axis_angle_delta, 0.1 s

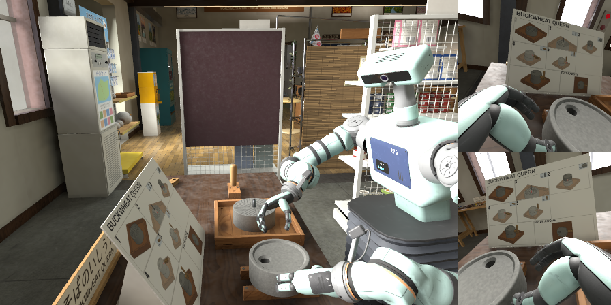R 562 153 105, 16 80 -57, 96 -25 -8, 46, tips 13 10 104, 18 68 105, 3 69 106. L 582 354 104, 1 -82 -57, -99 -7 8, 45, tips 12 -10 104, 18 -69 105, 4 -66 105. Base. Camera 784 857 517, -13 -96 -26, -99 14 -2

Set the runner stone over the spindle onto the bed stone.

right rotation: -0.35 -0.94 -0.02 0.1; gripper: 4.6; thumb: 0.0 0.0 0.0; index: 0.0 0.0 0.1; middle: 0.0 0.0 0.0
left position: 0.0 0.0 0.0; gripper: 3.5; thumb: 0.0 0.0 0.0; index: 0.0 0.0 0.0; middle: 0.0 2.2 -0.9
base: 0.0 0.0 0.0
